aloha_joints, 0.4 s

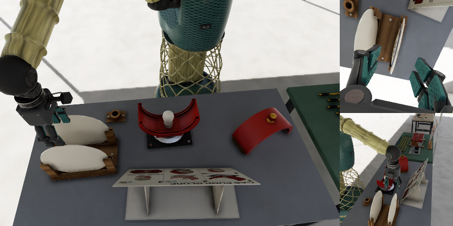R joints 143 27 -8 66 -17 -73 77, 817 -618 321, 0 1 -100, 100 -8 0, 68. Torso joints 527. Camera 1211 -341 913, -57 9 -82, 14 99 1
[2.504, 0.475, -0.134, 1.156, -0.295, -1.269, 1.341, 0.61, 0.527]

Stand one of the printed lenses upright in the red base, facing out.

[2.485, 0.489, -0.124, 1.130, -0.308, -1.271, 1.284, 0.61, 0.528]
